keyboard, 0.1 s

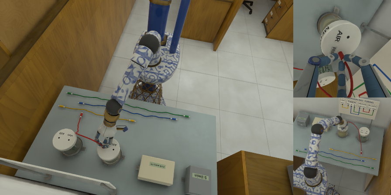R -164 918 263, -26 86 -43, -28 -50 -82, 15, tips 0 -20 146, 11 7 146, -12 6 147. Base. Camera 1102, 6 85 52, 100 -7 0

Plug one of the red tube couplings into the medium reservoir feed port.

> d2 r3 w5 z15
